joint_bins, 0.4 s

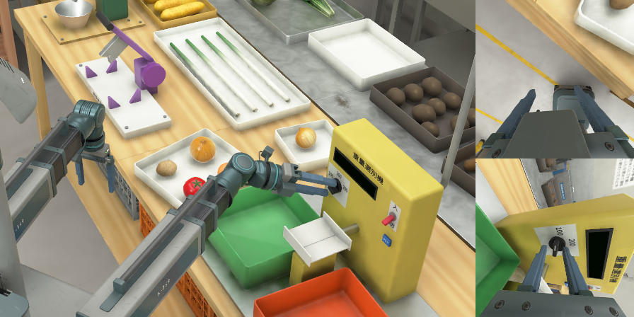R joints 3 47 47 114 55 0, 672 -380 205, 54 -78 -33, -2 -40 92, 32. L joints 8 48 75 0 -90 0, 570 240 44, 0 0 -100, 13 -99 0, 80. Torso joints 606. Camera -738 -744 1432, 72 31 -62, 43 -90 4

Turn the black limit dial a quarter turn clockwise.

129 129 129 128 127 127 64 128 128 128 128 128 128 255 128
